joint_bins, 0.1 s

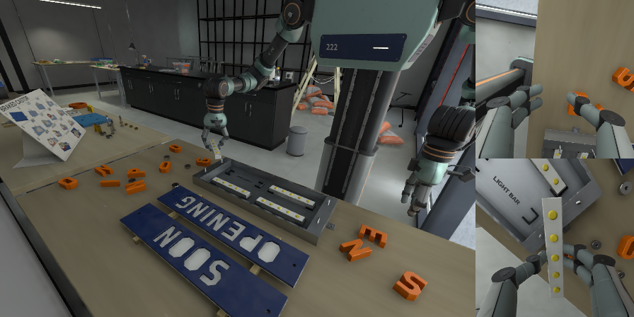R joints -16 40 113 37 -91 45, 352 -388 107, 4 -2 -100, 86 -51 4, 18, tips 0 -17 144, 12 17 146, -12 17 146. L joints -39 16 136 12 -96 -155, 212 269 105, 0 0 -100, 97 23 0, 36, tips 0 27 145, 12 -26 147, -12 -26 147. Torso joints 906. Base. Camera 880 238 479, -65 -61 -46, -69 72 3

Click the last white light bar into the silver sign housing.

129 103 135 106 115 99 5 128 128 128 128 128 128 128 128 128 128 128 128 128 128 128 73 128 128 128 128 128 128 128 128 128 128 128 128 128
